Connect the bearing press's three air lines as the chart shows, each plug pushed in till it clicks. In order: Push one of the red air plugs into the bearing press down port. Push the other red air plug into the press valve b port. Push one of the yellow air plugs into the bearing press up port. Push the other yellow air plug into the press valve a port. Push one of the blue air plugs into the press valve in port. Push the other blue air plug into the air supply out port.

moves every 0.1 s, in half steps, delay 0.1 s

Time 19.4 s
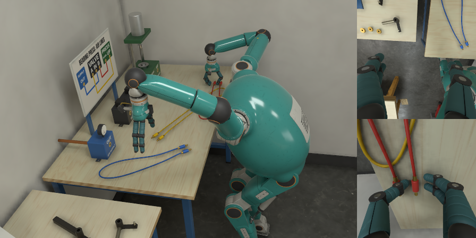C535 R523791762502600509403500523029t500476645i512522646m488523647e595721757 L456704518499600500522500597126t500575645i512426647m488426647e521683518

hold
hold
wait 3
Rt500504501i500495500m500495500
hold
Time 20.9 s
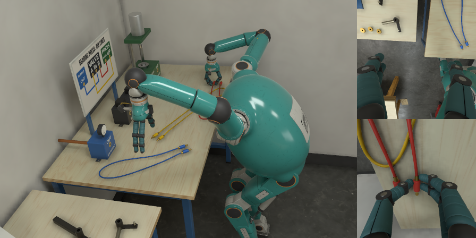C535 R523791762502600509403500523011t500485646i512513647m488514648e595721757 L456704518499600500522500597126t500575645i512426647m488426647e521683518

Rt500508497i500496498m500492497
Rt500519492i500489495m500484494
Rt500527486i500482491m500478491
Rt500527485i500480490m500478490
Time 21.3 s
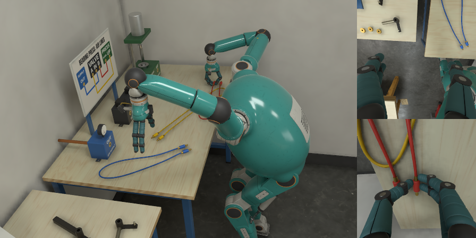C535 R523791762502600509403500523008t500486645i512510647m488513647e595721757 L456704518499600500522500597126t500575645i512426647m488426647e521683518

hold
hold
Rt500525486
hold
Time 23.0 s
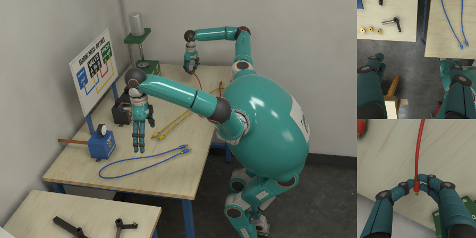C535 R488771767495600507421500438006t500488645i512510646m488512647e568718764 L456704518499600500522500597126t500575645i512426647m488426647e521683518

R402506514499434501500
R401508515501434501500
R399514517501440501500e404498484
R398520515501450501500
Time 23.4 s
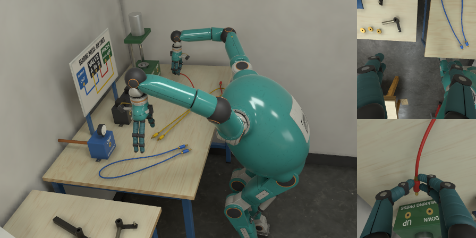C535 R466772770492600503460500408006t500488645i512510646m488512647e548717764 L456704518499600500522500597126t500575645i512426647m488426647e521683518

R406524516501470501500
R422530514
R445524512
R466518508
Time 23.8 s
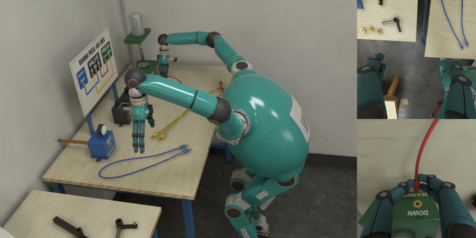C535 R447778774491600501478499403006t500488645i512510646m488512647e527720758 L455704518499600500522500597126t500575645i512426647m488426647e521682518

R484508504501500501500
R494502503
hold
R500500500
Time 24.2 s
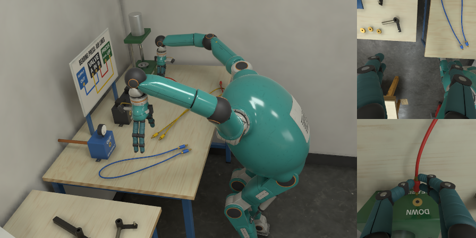C535 R444779775491600502478500402006t500488645i512510646m488512647e521722756 L456704518499600500522500597126t500575645i512426647m488426647e521682518

R500500500
R490500504500494500500
R480500505500490500500
R477500505500492500500
R477500505
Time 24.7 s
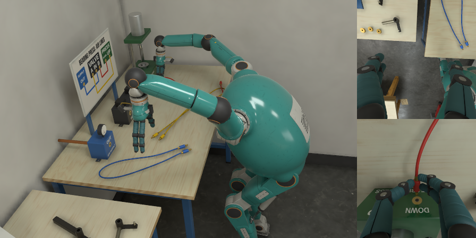C535 R442779776491600502481500402006t500488645i512510646m488512647e519722755 L456704518499600500522500597126t500575645i512426647m488426647e521682518

R480500505
R483500503
R482500504
R477500505
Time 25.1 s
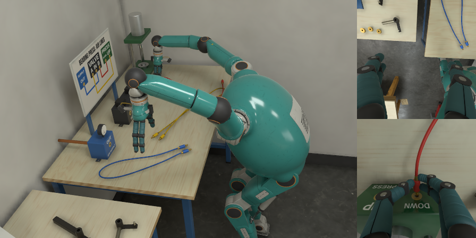C535 R438779777491600501483500401006t500488645i512510646m488512647e513724752 L456704518499600500522500597126t500575645i512426647m488426647e521682518

R477502505
R479502504
R474504505
R472504505
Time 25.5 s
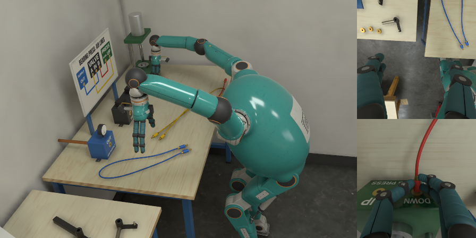C535 R435779777492600501483500401006t500488644i512510646m488512647e508725748 L456704518499600500522500597126t500575645i512426647m488426647e521682518

hold
hold
R489506503t500520490i500483492m500481492
R494506500t500516492i500486493m500484493
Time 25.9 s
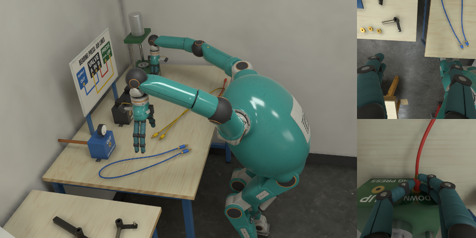C535 R434778778492600501483500401005t500489644i512510646m488512647e505726746 L456704517499600500522500597126t500575645i512426647m488426647e521682518

R501506499t500512495i500489495m500487495
R504506499t500509497i500493497m500490497e517488512
R504506499t500505499i500496498m500494498e510492507
Rt500504499i500497499
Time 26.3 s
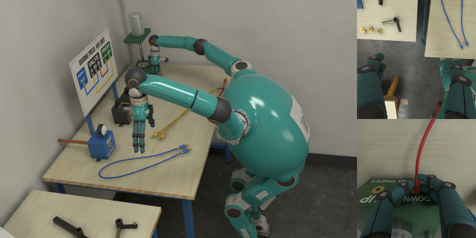C535 R434778777491600502483500401007t500488644i512511646m488512647e508724748 L456704518499600500522500597126t500575645i512426647m488426647e521682518

hold
hold
hold
Rm500494498e501510504
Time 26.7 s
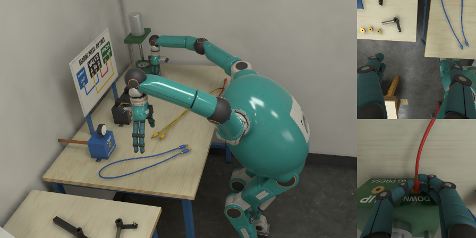C535 R434778777490600502483500401008t500487645i512511646m488513647e509724749 L456704518499600500522500597126t500575645i512426647m488426647e521683518

Re501518507
Re500524506 Le500498500
Re500522503
Re500522503
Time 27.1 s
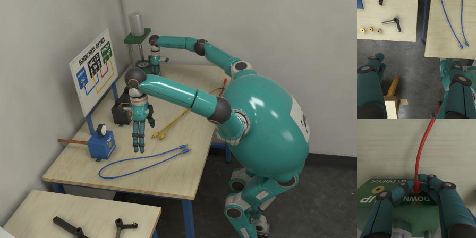C535 R434778777490599502483500401008t500487645i512511646m488513647e509727749 L456704518499600500522500597126t500575645i512426647m488426647e521682518

R503508500e500526503
Re500526503
Re499524501
Re497528500
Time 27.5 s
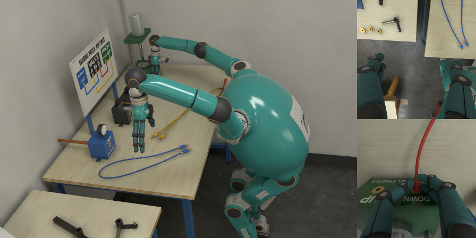C535 R434778777490599502483500401008t500487645i512511646m488513647e509731750 L456704518499600500522500597126t500575645i512426647m488426647e521682518

R503508500
Re493526498
hold
Re494524497
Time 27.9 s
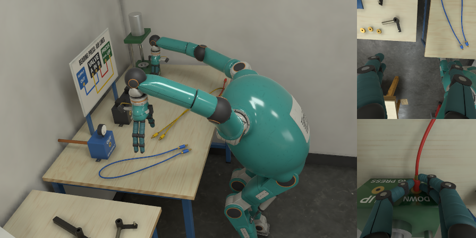C535 R434778777490599502483500401008t500487645i512511646m488512647e508736750 L456704518499600500522500597126t500575645i512426647m488426647e521682518

Re492528494
R503508500m500495499e492526494
Rt500502499i500499499m500498499e493518496
Rt500499500i500501500m500501500
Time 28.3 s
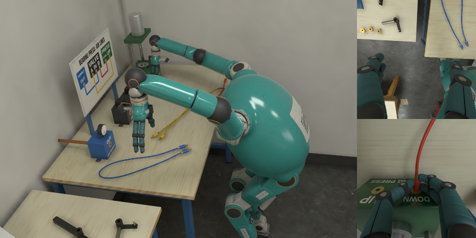C535 R434778777490599502483500401008t500487645i512511646m488512647e506741748 L456704518499600500522500597126t500575645i512426647m488426647e521682518

R500508500t500498500i500502500m500502500
Rt500497500i500503500m500503500
R504492499t500497500i500504500m500504500
R511476497t500491500i500510500m500509500
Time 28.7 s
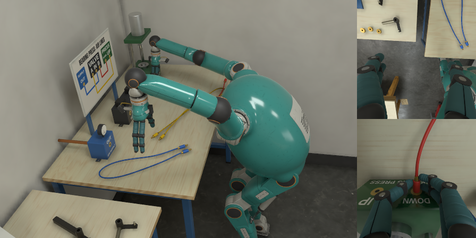C535 R434779777491600502483500401013t500484645i512513646m488515647e506742748 L456704518499600500522500597126t500575645i512426647m488426647e521682518

R535462493
R562456487499502499500t500495500
R591466487499512499500m500502499
R612480486497528500500
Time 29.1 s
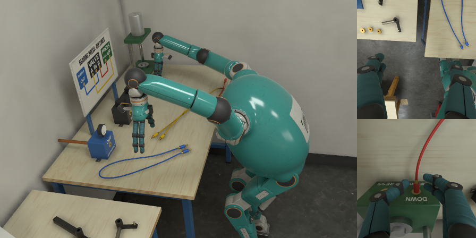C535 R442772775491600502482500402029t500476645i512522646m488523647e514742754 L456704518499600500522500597126t500575645i512426647m488426647e521682518

R623492489499544499500
R625496493499558499500
R609498495499558499500
R589498497499548499500e596468518
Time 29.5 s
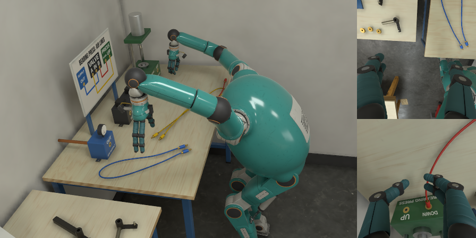C535 R467770773491600505453500412030t500476645i512523646m488523646e540744765 L456704518499600500522500597126t500575645i512426647m488426647e521682518

R576500498499540499500e580472511
R574500498499540499500e569492508
R578500497497542497500e559522504
R582496498499544499500e554540501
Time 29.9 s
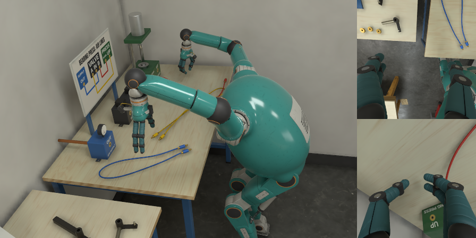C535 R485770772494600507427500432030t500476645i512523646m488523646e558740768 L456704518499600500522500597126t500575645i512426647m488426647e521683518

R585500498499546499500e561530500
R586500500500546497500e574504495 Le500500500
R588502499500546497500e576494493
R589498497501548499500e584486489
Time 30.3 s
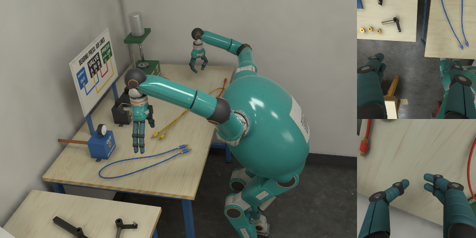C535 R504770771497600508408500460030t500476645i512523646m488523646e573746768 L456704518499600500522500597126t500575645i512426647m488426647e521683519

R600506497500554497500e594492482
R609508497500558497500e601496475
R608518496499554499500e600504468
R599528496499546499500e591516462
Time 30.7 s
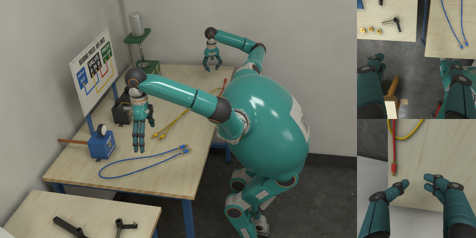C535 R525771770500600509400500499030t500476645i512523646m488523646e593745763 L456704518499600500522500597126t500575645i512426647m488426647e521682518

R569528497501528499500e568508467
R541526499501512499500e548494475
R518516499e524492488
hold
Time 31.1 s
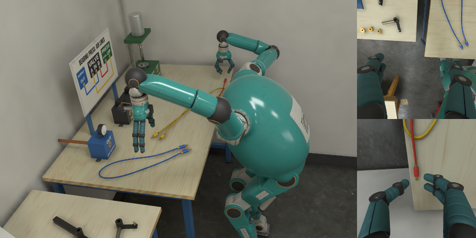C535 R541777769502600509402500522030t500476645i512523646m488523646e609746756 L456704518499600500522500597126t500575645i512426647m488426647e521683518

R500500500
hold
R500502500
R497516497e506490497
R493532493e511476495
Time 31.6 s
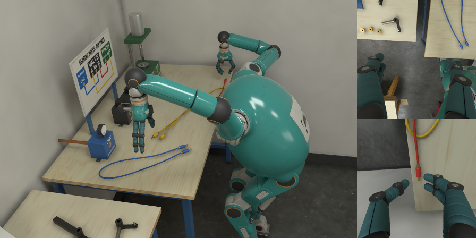C535 R542777769502600509402500522030t500476645i512523646m488523646e610746755 L456704518499600500522500597126t500575645i512426647m488426647e521683518

R493546493e517466492
R494554494e513478493
R497546497e504494496
R499534499e503500497
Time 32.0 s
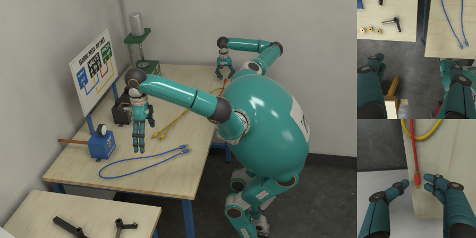C535 R540787768503600509402501522030t500476645i512523646m488523646e613741754 L456704518499600500522500597126t500575645i512426647m488426647e521682518

R500518500
hold
hold
hold
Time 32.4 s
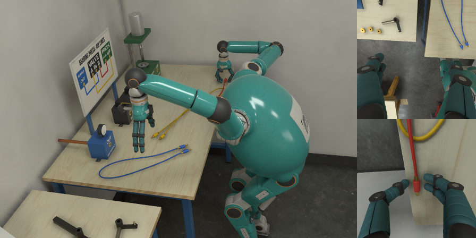C535 R540791768502600509402500522030t500476645i512522646m488523646e613741754 L456704518499600500522500597126t500575645i512426647m488426647e521683518

Rt500504500i500497500m500497500
Rt500505500i500496500m500496500
hold
Rt500505500i500496500m500496500
Rt500505500i500496500m500496500
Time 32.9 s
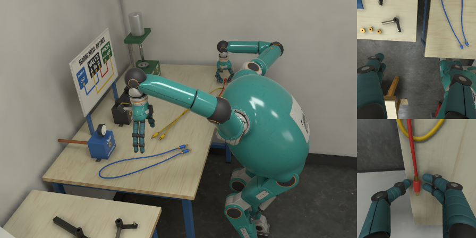C535 R540791768502600509402500522023t500480645i512520646m488520646e613741754 L456704518499600500522500597126t500575645i512426647m488426647e521683518

Rt500505500m500496500
Rt500505500i500496500m500496500
Rt500505500m500496500
Rt500499500i500497501m500501500
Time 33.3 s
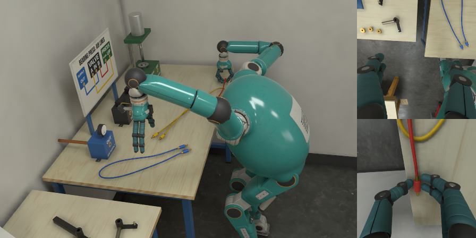C535 R540791768502600509402500522014t500486645i512516646m488516646e613741754 L456704518499600500522500597126t500575645i512426647m488426647e521683518

Rt500499500i500496501m500501500
hold
Ri500495500
Ri500494500
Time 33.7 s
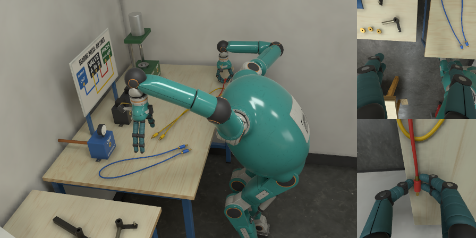C535 R540791768502600509402500522013t500485646i512514647m488517647e613741754 L456704518499600500522500597126t500575645i512426647m488426647e521683518

Rt500501500i500499500
Rt500511496i500493497m500492498
Rt500521490i500486493m500485494
Rt500527485i500479490m500480491
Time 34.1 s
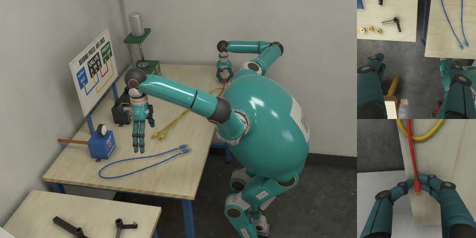C535 R540791768502600509402500522010t500486646i512512647m488516646e613741754 L456704518499600500522500597126t500575645i512426647m488426647e521683518

Ri500479490m500480491
hold
hold
R500482500
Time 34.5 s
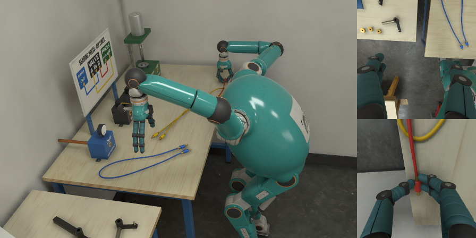C535 R540791768502600509402500522007t500489645i512511646m488515646e613741754 L456704518499600500522500597126t500575645i512426647m488426647e521683518

R500458500
R499428501e494466503
R500412500e491454503
R500422500500500500500e493458501
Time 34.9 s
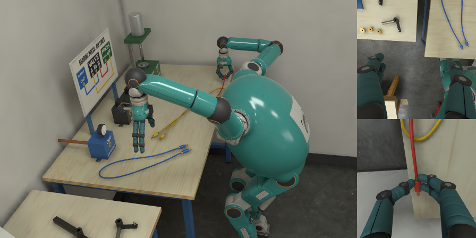C535 R540782768502600509402500522007t500489645i512511646m488514646e613737754 L456704518499600500522500597126t500575645i512426647m488426647e521683518

R500446500e496464499
R500474500e499478499
R500492500e497492500
hold
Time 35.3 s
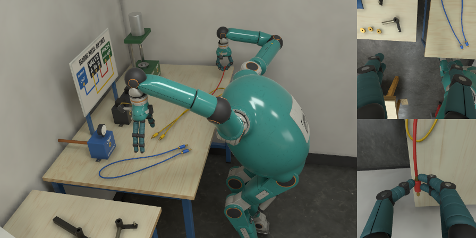C535 R540770768502600509402500522007t500489645i512511646m488514646e612730754 L456704518499600500522500597126t500575645i512426647m488426647e521683518

hold
B500500501
B500504507
B500511519
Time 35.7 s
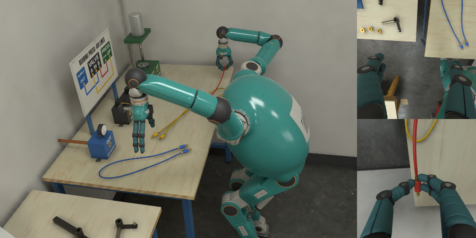C535 R540770767502600509402500522007t500489645i512511646m488514646e611730754 L456704517499600500522500598126t500575645i512426647m488426647e521683518

B500518533
B499524545
B499529553
B499532557
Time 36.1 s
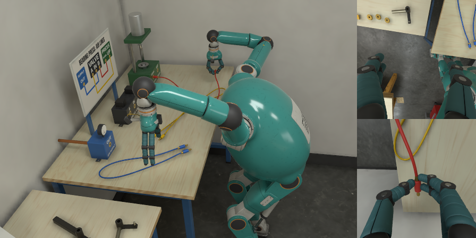C535 R522770755501600509401500511007t500489645i512511646m488514646e598730750 L467704497499600500511500599126t500575645i512426647m488426647e530683507

B499532557
B499530555
R500500500 B499526549
B499521539
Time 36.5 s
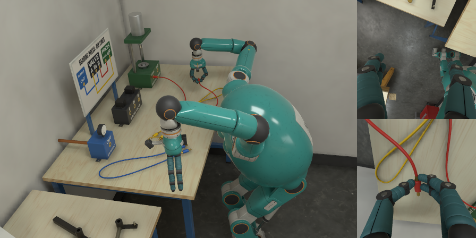C535 R499770731500600509400501493007t500489645i512511646m488515646e573730740 L488704467499600500494500600126t500575645i512426647m488426647e548683489

B500514526
B500506512
hold
hold
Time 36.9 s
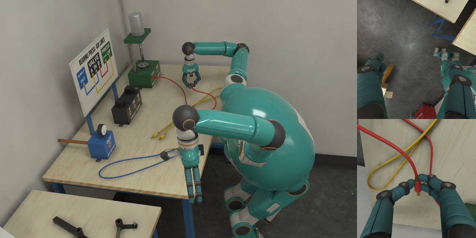C535 R490770721499600509401501487007t500489645i512511646m488515646e562730733 L498704457499600500487500599126t500575645i512426647m488426647e559683481

hold
hold
hold
hold
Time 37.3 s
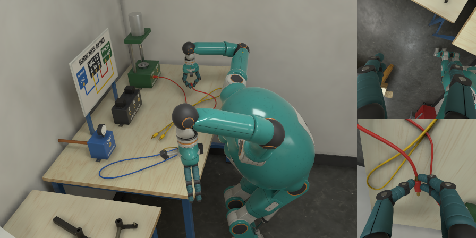C535 R491770722499600509401500487007t500489645i512511646m488515646e562730734 L497704458499600500488500599126t500575645i512426647m488426647e559683481

hold
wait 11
R484500494500496500500
R466502489500488500500
R448502482500472500500
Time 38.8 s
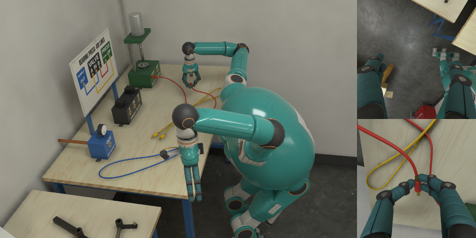C535 R490770721499600509401500486007t500489645i512511646m488515646e561729734 L498704458499600500487500599126t500575645i512426647m488426647e559683481

R435502476500454500500
R425502474500442500500
R420504472501436502500
R417504471499434503500
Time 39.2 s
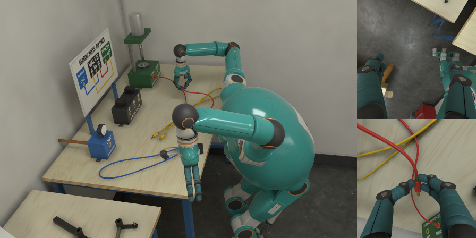C535 R476770716497600508410501455007t500489645i512511646m488515646e548727735 L497704458499600500487500599126t500575645i512426647m488426647e559683481

R417504471498436501500
R416504474500434500500
R415508476501434502500
R410514481501440502500
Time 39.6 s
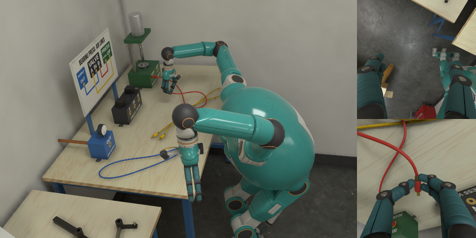C535 R457771710493600505443501418007t500489645i512511646m488515646e531723733 L497704458499600500487500599126t500575645i512426647m488426647e559683481

R408518484501448502500
R413524492499470503500
R424526501
R446522506500498500500
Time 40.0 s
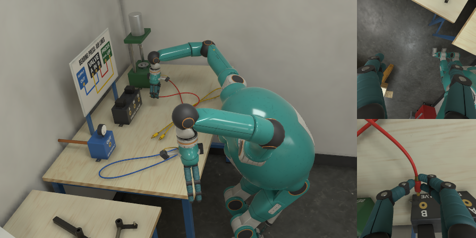C535 R438775707491600502476500403007t500489645i512511646m488515646e515719727 L497704458499600500487500599126t500575645i512426647m488426647e559683481

R468516506
R485510505
R495504502501502502500
R501500502
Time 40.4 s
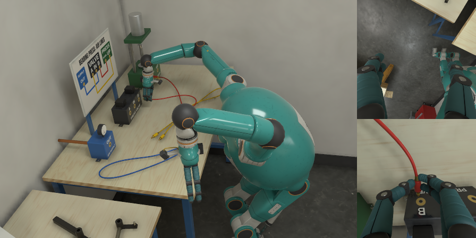C535 R429779708492600502477500403007t500489645i512511646m488514646e507717723 L497704458499600500487500599126t500575645i512426647m488426647e559683481

hold
hold
hold
hold
R489502496
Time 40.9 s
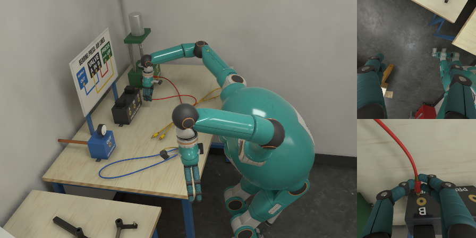C535 R429779708491600502477500403007t500489645i512511646m488514646e508717723 L497704458499600500487500599126t500575645i512426647m488426647e559683481

R479504492
R473502494500502500500
R476500500
R479500503e483506490
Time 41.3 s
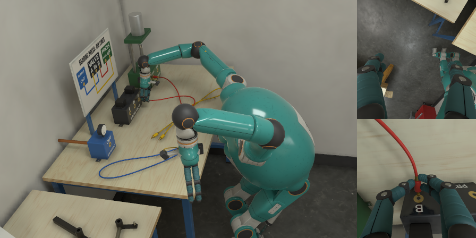C535 R424779707491600502476500403007t500489645i512511646m488514646e504717720 L497704458499600500487500599126t500575645i512426647m488426647e559683481

R483500505
R485502505
R484500503
R482500504
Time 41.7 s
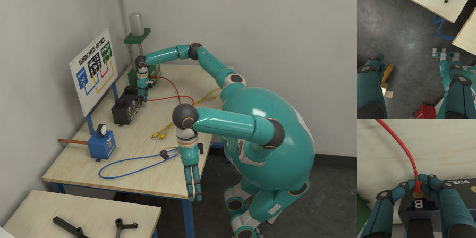C535 R421780708492600502476500403007t500489645i512511646m488514646e501717718 L498704458499600500488500599126t500575645i512426647m488426647e559683481

R477500503
R477500503
R476500504
hold
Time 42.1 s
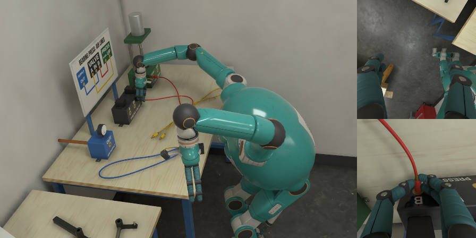C535 R419779708492600502476500403007t500489645i512511646m488514646e498717716 L498704458499600500488500599126t500575645i512426647m488426647e559683481

hold
R490502502
R497502499
R504502498
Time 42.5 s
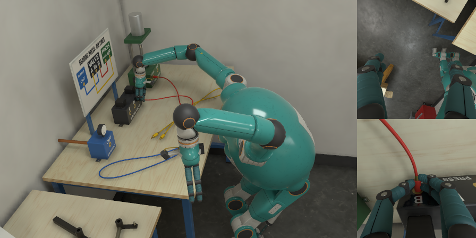C535 R418779708492600502476500403007t500489645i512511646m488514646e497717716 L498704458499600500487500599126t500575645i512426647m488426647e559683481

R505502498
R505502498
hold
hold
R503502497t500522488i500482491m500483492
